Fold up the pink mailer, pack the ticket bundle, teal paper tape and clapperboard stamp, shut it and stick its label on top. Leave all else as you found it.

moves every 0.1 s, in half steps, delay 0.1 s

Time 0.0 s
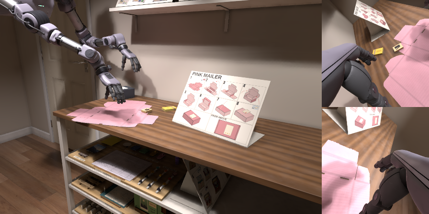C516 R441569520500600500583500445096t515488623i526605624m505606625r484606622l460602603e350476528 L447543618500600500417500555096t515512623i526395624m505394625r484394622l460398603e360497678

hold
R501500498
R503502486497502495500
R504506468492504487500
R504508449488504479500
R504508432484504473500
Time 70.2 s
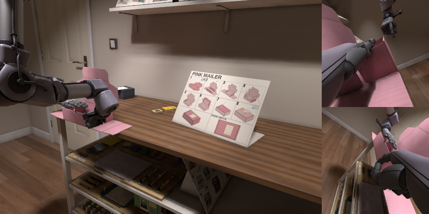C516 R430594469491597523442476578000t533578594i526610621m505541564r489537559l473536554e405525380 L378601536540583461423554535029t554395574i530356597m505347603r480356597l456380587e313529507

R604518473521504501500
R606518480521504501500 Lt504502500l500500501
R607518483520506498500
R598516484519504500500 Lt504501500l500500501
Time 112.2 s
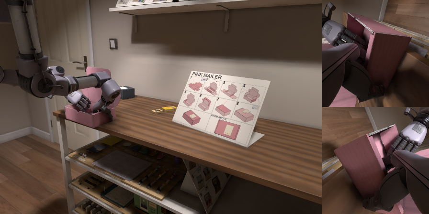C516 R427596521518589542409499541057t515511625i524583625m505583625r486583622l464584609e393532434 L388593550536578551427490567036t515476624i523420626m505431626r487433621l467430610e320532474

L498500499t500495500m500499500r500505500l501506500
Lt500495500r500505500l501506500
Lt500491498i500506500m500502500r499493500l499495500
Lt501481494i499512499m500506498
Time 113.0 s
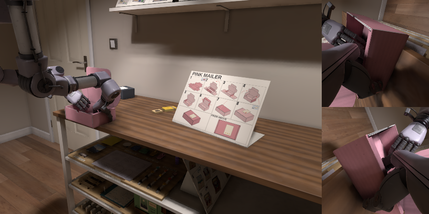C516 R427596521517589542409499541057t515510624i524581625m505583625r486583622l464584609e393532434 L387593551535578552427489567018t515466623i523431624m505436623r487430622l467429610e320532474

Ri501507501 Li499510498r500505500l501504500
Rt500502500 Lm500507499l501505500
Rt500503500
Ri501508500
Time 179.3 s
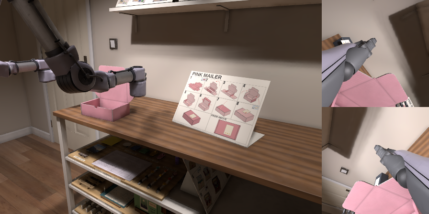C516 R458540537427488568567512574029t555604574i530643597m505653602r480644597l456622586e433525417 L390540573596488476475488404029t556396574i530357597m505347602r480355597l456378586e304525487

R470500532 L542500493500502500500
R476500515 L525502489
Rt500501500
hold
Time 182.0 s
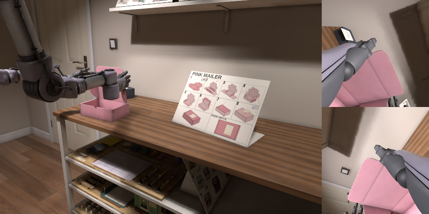C516 R434543539437483576575515565029t556604574i530643597m505653602r480644597l455624583e408531415 L405543554598483492489485402029t556396574i530357597m505347602r480355597l455376582e317531463

R489504503r500499501l501497504 Lr500501500
Rr500499502
Lr500503504l501504504
Rr500498503 Lr500504505
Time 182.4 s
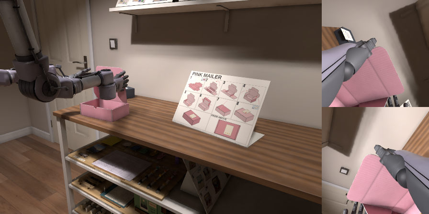C516 R432543539439484577576514563029t556604574i530643597m505653602r480647595l455623584e405532416 L407544553599484493491486401029t556396574i530357597m505347602r480353594l455377584e319531461

Rr500497504 Ll501504505
Rr500496504 Lr501505506l501504505
Rr500496505 L504502495
R489504494 L499504489
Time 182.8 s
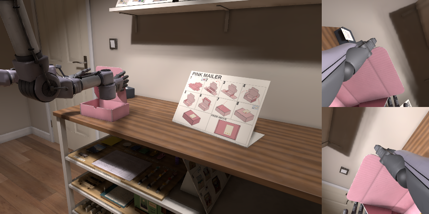C516 R432543539439484577576514563029t556604574i530643597m505653602r480646596l456623585e405532416 L407544553599484493491486401029t556396574i530357597m505347602r480353595l456378585e319531461

R483508488 L494508481r501505506
R478514478r501496505l501497502 L490512472
R477516473r501495505 L490514467r501505506
R476518471501496504500l501496503 L489518465
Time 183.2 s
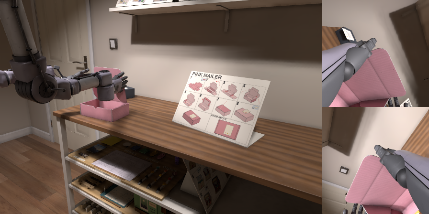C516 R430545537439484578576514563029t556604574i530643597m505653602r480647595l456623585e403532413 L405545550599484493491486401029t556396574i530357597m505347602r480354597l456378586e317532459

R478518472l501498502 L489520465
R477522473 L490522467
R479524474l500499502 L490524467l501503502
R481526475r501495505 L490524472
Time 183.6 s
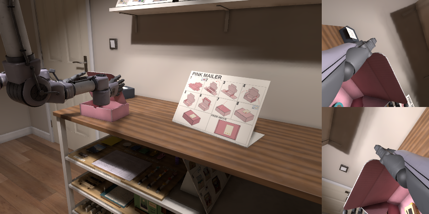C516 R426549531439484578577514563029t556604574i530643597m505653602r480646596l456622584e401533407 L402549544599484494491486401029t556396574i530357597m505347602r480355597l456379586e314533453

R482526477l501498503 L492526472l501502502
R486528479502496507500r501495505l501496505 L491528476495506496500
R489528477501494509500r501495506 L489528477496506494500
R490528478499492508500l501495506 L488528479493508496500r501504504
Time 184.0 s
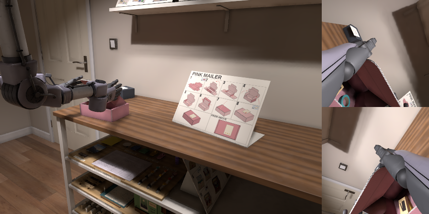C516 R424555525439483577576514563029t556604574i530643597m505653602r480644598l456623584e401534402 L399555538598484493491486401029t556396574i530357597m505347602r480355598l456379586e309534451

R491528482497492509500r501495506 L490526484491508497500
R494522492487492515500r500497504 L494522492480508504500
R496512499475492517500r500498502 L499514497471508511500
R498506506472494516500r500499501 L504508501472506514500
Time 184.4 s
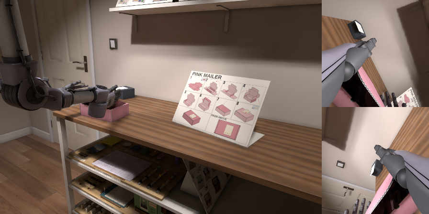C516 R423559522437484576574520565029t556604574i530643597m505653602r480642600l456621586e401534400 L396559536598484491488479403029t556396574i530357597m505347602r480357599l456379586e308534450

R502506507475494513500r500499501l501497503 L505508504477506513500
R511500499483494507500r500501499 L493502508484508510500
R525492489492492499500 L478492516496508507500l501502503
R544478483501494492500r500502498 L461480527504506506500r500499499
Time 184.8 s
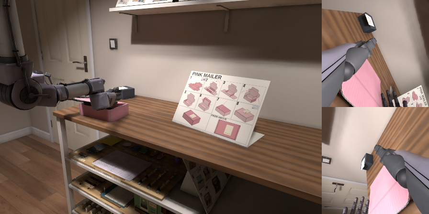C516 R425560522435494576570536562029t556604574i530643597m505653602r480640603l456621586e397534402 L396560538599493489487465407029t556396574i530357597m505347602r480360602l456379586e311534448

R556468483504496489500r500503497l500501499 L455468534511504506500r500497497l500499499
R541474490503496491500l499503497 L468474527r500496496l500498498
L491490510503502499500l500498497
R501500498
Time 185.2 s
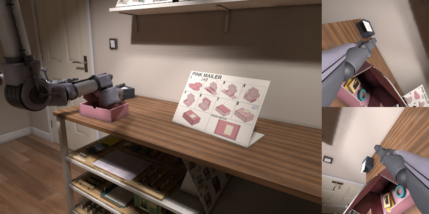C516 R434555519432498573570531565029t556604574i530643597m505653602r480644598l456620587e406534399 L388556543599498486486469406029t556396574i530357597m505347602r480357599l456379587e304534453

L500502500500500500500
hold
hold
R528486461 L453486503
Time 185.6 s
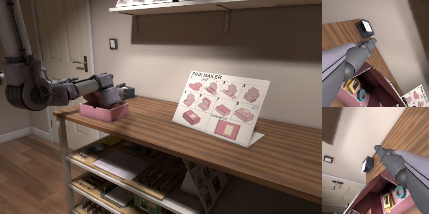C516 R434555519432498573569530565029t556604574i530643597m505653602r480645598l456622586e406534399 L388556543599497485485469406029t556396574i530357597m505347602r480355598l456378585e304534453

R550472430501498496500 L414470505504502501500
R520466441502482475500 L439464492525518515500
R478462478506466451500 L489462484547534528500
R461460496509458440500 L512458483561544531500
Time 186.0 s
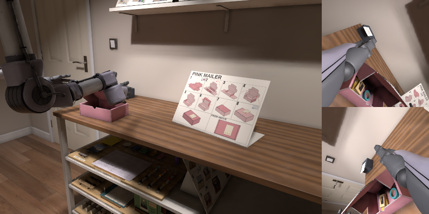C516 R439551508428503570568525569029t556604574i530643597m505653602r480645598l456622586e414533388 L376551542598503481482475405029t556396574i530357597m505347602r480355598l456378585e291533454

R459468491512456439500 L509466480563546527500
R462474481514454437500 L501470479566546524500
R469478479516454440500 L497474482566546518500
R474484477518452441500 L494482485566546511500
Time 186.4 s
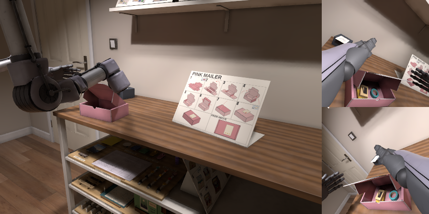C516 R429545504418538544542488590029t556604574i530643597m505653602r480645598l456622586e419532390 L377544537581542459449517416029t556396574i530357597m505347602r480355598l456378585e289531464

R477488473520452441500 L489492490567546507500
R483492469521452444500 L485502493567548501500
R488498466523450444500 L484510497566546497500
R492502466525448445500 L484518499568546491500
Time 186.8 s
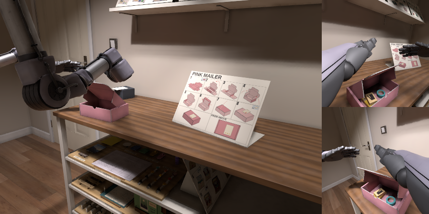C516 R426544498427563526505467594029t556604574i530643597m505653602r480645598l456622586e423531392 L374544535566563460427544448029t556396574i530357597m505347602r480355598l456378585e287529471

R497504465526448447500 L480528502568544487500
R501508465525448451500 L481536506568544480500
R508510465526446452500 L480544508569542477500
R512510464528444453500 L482548511568540472500
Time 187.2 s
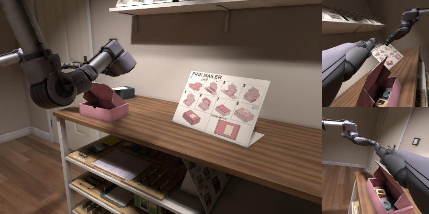C516 R426546489452586516450458576029t556604574i530643597m505653602r480645598l456622586e427530395 L370551536563574478426566511029t556396574i530357597m505347602r480355598l456378585e288526481

R513510466524448459500 L482552511565538469500
R509506480515466475500 L484554511567538463500
R504502495505486491500 L485548512561534461500
L491530508538522475500
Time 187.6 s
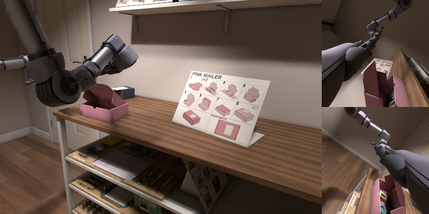C516 R429548484469593518421464550029t556604574i530643597m505653602r480645598l456622586e429530396 L367561539577564493453563561029t556396574i530357597m505347602r480355598l456378585e293523489

L497512503513508492500
hold
hold
hold
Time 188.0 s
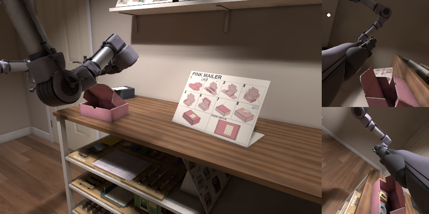C516 R429548484469593517421465550029t556604574i530643597m505653602r480645598l456622586e429530397 L366564540581558495462559571029t556396574i530357597m505347602r480355598l456378585e295522491

B502504496
B504511488
B507519479
B509527470
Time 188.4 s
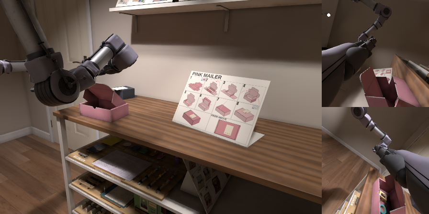C516 R428548484469593518422465551029t556604574i530643597m505653602r480645598l456622586e427530397 L367564542581558493463559572029t556396574i530357597m505347602r480355598l456378585e295522493

B512534463
B515540455
B518547448
B520552442
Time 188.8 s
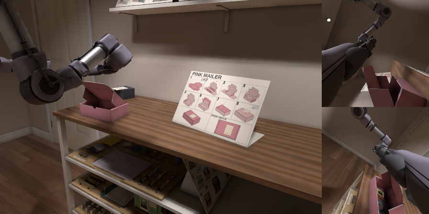C516 R425548487472593522429464560029t556604574i530643597m505653602r480645598l456622586e415530400 L371564551579558484472559575029t556396574i530357597m505347602r480355598l456378585e294522510

B522557436
B524559432
B525562429
B526564426
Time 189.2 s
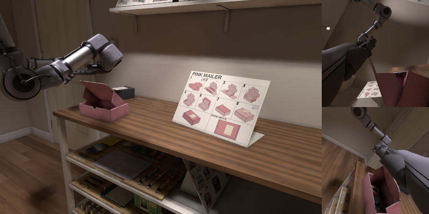C516 R422548491476593527442464573029t556604574i530643597m505653602r480645598l456622586e396530407 L381564565575558468487559579029t556396574i530357597m505347602r480355598l456378585e297522538

B527566425
B527566425
B527567424
B526563428
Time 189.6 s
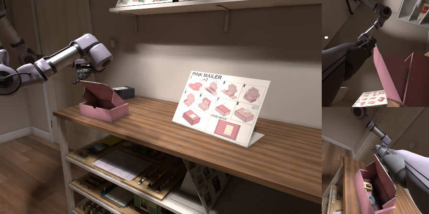C516 R418548497483593532460464584029t556604574i530643597m505653602r480645598l456622586e374530421 L396564578566558452505559580029t556396574i530357597m505347602r480355598l456378585e308522571

B525561431
B523558434
B521555438
B519549445
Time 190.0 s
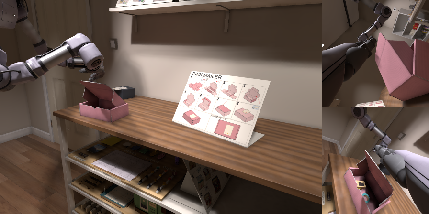C516 R417548503490593534478464591029t556604574i530643597m505653602r480645598l456622586e358530438 L411564587555558440522559577029t556396574i530357597m505347602r480355598l456378585e324522598

B517543451
B514537458
L501500498 B511531466
B508523474
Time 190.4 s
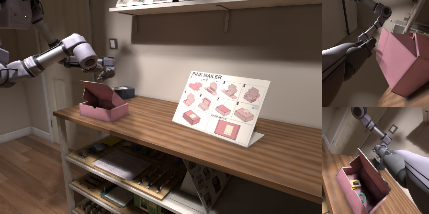C516 R417548508495593535492464593029t556604574i530643597m505653602r480645598l456622586e347530455 L423564591545558432533559573029t556396574i530357597m505347602r480355598l456378585e342522618

B505515483
B502507491
hold
hold
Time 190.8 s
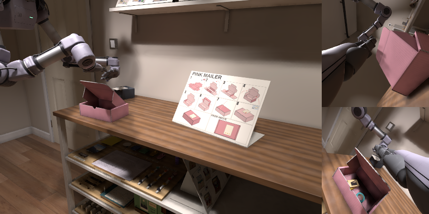C516 R417548508496593535495464593029t556604574i530643597m505653602r480645598l456622586e346530458 L426564592543558431535559572029t556396574i530357597m505347602r480355598l456378585e345522622

hold
hold
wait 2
Lt505503502i500502503m500501501
Lt520524515i499511512m500509509r502514512l501503504
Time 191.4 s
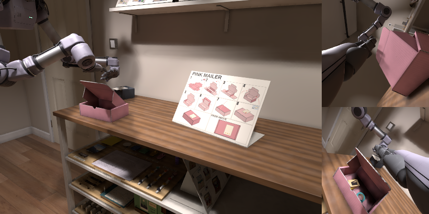C516 R417548508496593535495464593029t556604574i530643597m505653602r480645598l456622586e346530458 L426564592543558431535559572029t556396574i530357597m505347602r480355598l456378585e345522621

Lt519553533i497525521m500522517r506556523l506529518
Lt492580545i496532523m500535520r508594498l515569509
Lt447590536m500535515r507585457l516576479
Lt447565518i498514507m500522507l510552459
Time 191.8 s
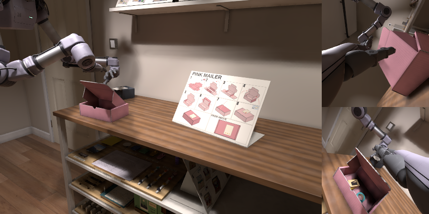C516 R417548508496593535495464593029t556604574i530643597m505653602r480645598l456622586e346530458 L426564592543558431535559572055t575445606i528380617m505369619r486414619l463412603e345522621

Lt460536502i499506503m500512502l503517466
Lt484515497
Lt492506498r500500495l500500495
Rt500499502i500498502m500497503
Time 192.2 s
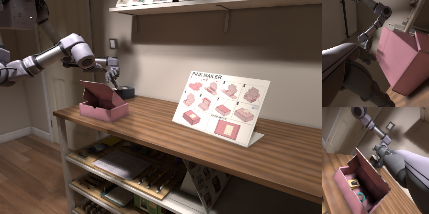C516 R417548508496593535495464593029t556604574i530643597m505653602r480645598l456622586e346530458 L426564592543558431535559572096t518511624i526395624m505394625r489460570l473463561e345522621

Rt500494507i499490510m500471520r502485513l501497503
Rt495487514i498481517m500415517r506434522l507469518 Lt499500500
Rt487482516i497477518m500394475r509399491l515427507
Rt479481513m500424443r507415447l516422473
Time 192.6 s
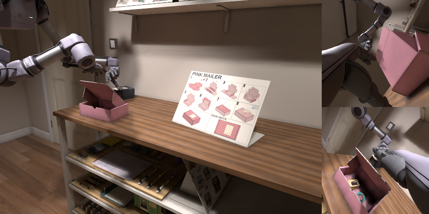C516 R417548508496593535495465593011t555599581i529634607m505616624r482622615l458614593e346530458 L426564592543558431535559572096t516512623i526395624m505394625r489460566l473463560e345522621

Rt483486509i499489506m500471450l510450452
Rt490492503i499491504r500494470l502486462
Ri499493503m500500493r500500493l500499488
Rt499499499m500501495r500501495l500500495 L501500498
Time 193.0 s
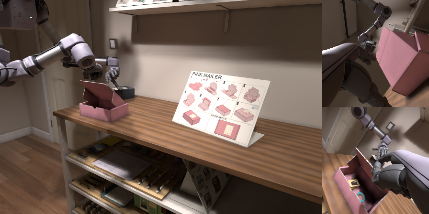C516 R417548508496593535495464593000t534580595i527614620m505539569r489537564l473536559e346530458 L426564592543558431535559572096t515512623i526395624m505394625r489460566l473463560e345522621

R503500522t499499500l500500498 L501506465497500501500
R508500553 L504514419495500503500
R509500568 L504520394492500504500
R509502568498498499500 L504522387492498506500
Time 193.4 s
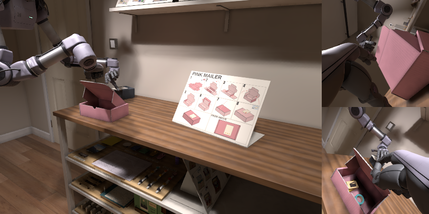C516 R417548516496593536495464593000t533578594i526610622m505540564r489538559l473536555e347532471 L427566580542557429535562571096t515512623i526395624m505394625r489460566l473463560e345526612

R502508539496498501500 L500524403482498509500
R492514504493500502500 L495530427470500515500
R480534466487500506500 L492528453474500515500
R468558443480500510500 L491522470490500505500
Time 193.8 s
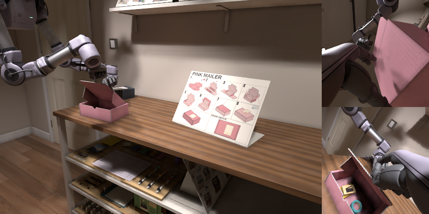C516 R418550522495594533494467594000t533578595i526610622m505540564r489538559l473536555e347532479 L426571563539550423530573562096t515512623i526395624m505394625r489460566l473463560e348526604

R467568441477500511500 L489518477508500496500
R475564456482500511500 L487516481520500492500
R482562467484500510500 L490512484528500486500
R487560477485500508500i500499500 L490512484531500483500
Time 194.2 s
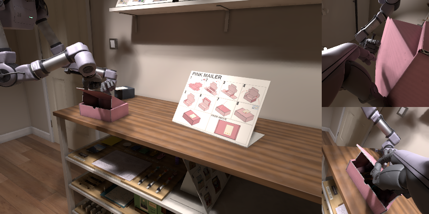C516 R411564509486597518497481598000t533578595i527611621m505540564r489538559l473536555e342533473 L424575557539553425531569565096t515512623i526395624m505394625r489460566l473463560e345528598

R489562482483500507500 L490514484533500482500
R492564487485500508500 L492514487533500482500
R494566492493500502500 L495510490526500485500
R499566497506500494500 L498506493516500490500
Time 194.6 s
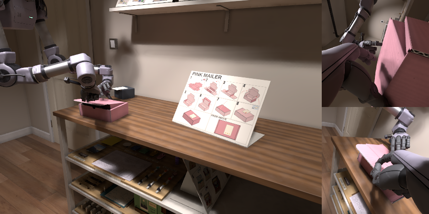C516 R409577505481598509498491600000t533578595i527611621m505540564r489538559l473536555e342533476 L423578554547563437538549578096t515512623i526395624m505394625r489460566l473463560e338531592

R501562503511500491500i500498501 L497504495510500495500
R506552508513500492500
R508544515516500490500 L500500500
R510538520516500489500
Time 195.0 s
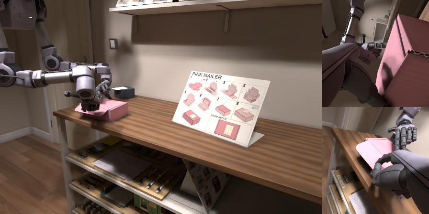C516 R409589506485598516497483599000t533578595i527612621m505540564r489538559l473536555e342533474 L422579553550565443540541582096t515513623i526395624m505394625r489460566l473463560e336531589

R510526522516502489500i500496501
R511514525515502488500
R511502525509502490500i500495502 Lt501496501
R510492520504502495500 Lt502494502
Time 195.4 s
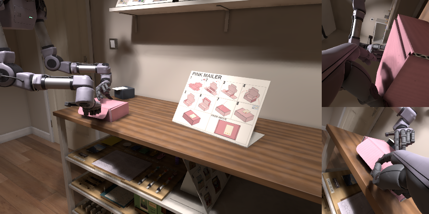C516 R411594510492595530494469595000t533578595i526610621m505540564r489538559l473536555e343532472 L422579553550566443540541582096t514516621i526395624m505394625r489460566l473463560e336531589

R506488508492504504500i500498501 Lt502493503
R496486492480506515500i500502499 Lt502492503
R490484484472506520500 Lt503491503
R488484479471504524500i500503499 Lt503490503
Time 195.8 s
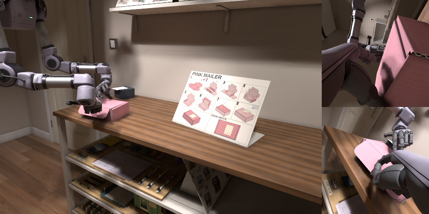C516 R411591511489596528496472596000t533578595i526605623m505540564r489538559l473536555e343533473 L423579554550566443540540582096t514516621i526395624m505394625r489460566l473463560e336531589

R487484477471504524500i500502499 Lt503492503
R487484477471502524500i500502500
R490488484479502518500
Ri500501500 Lt501498501
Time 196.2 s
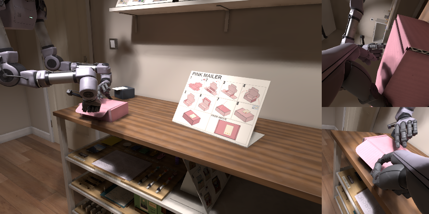C516 R408588505473596508501492600000t533578595i526609621m505540564r489538559l473536555e345533477 L422579553549566443540541582096t516509624i526395624m505394625r489460566l473463560e336531589

R499498497i500501500 Lt501500500
Lt500501500
hold
Ri500501499 Lt499501500
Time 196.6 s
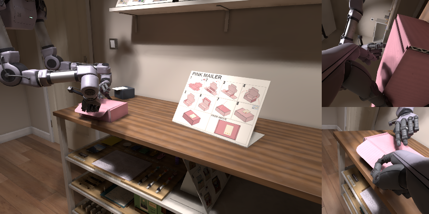C516 R407587504470595505502496600000t533578595i526611622m505540564r489538559l473536555e345532477 L422579553549565443540541582096t517509624i526395624m505394625r489460566l473463560e336531589

Lt499502499
L501500498t499502499
Ri500499500 Lt499501500
hold
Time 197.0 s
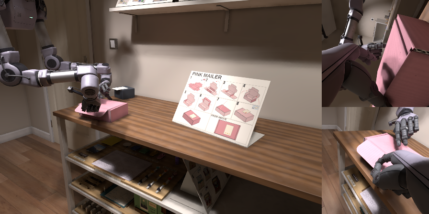C516 R407587504470595505502496600000t533578595i527611621m505540564r489538559l473536555e345532477 L422579553549565443540541582096t516512623i526395624m505394625r489460566l473463560e336531589

hold
Ri500499501
R497502495i500499501
R491500482
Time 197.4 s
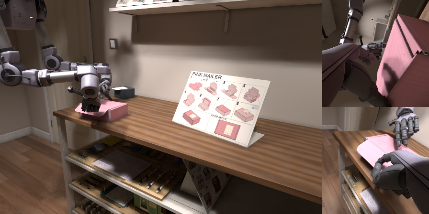C516 R407587504470595505502495600000t533578595i527611621m505540564r489538559l473536555e345532477 L422579553549565443540541582096t515512623i526395624m505394625r489460566l473463560e336531589

R484500472i500498501 L498500499
R484498465498498499500
R487498470i500499500
R495498484i500501499
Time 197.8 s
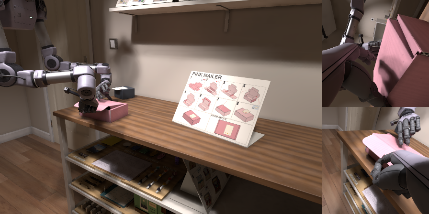C516 R405587499470595504502496600000t533578595i526609622m505540564r489538559l473536555e343533473 L422579553549565443540541582096t515512623i526394624m505394625r489460566l473463560e336531589

R497500495
hold
hold
R501476504499500502500
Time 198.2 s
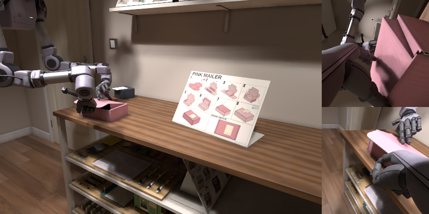C516 R404587497470595504501496600000t533578595i526610621m505540564r489538559l473536555e342533470 L422579553549565443540541582096t515512623i526394624m505394625r489460566l473463560e336531589

R503454509497502503500
R507458517495502503500
R508476520497500503500
R507498517
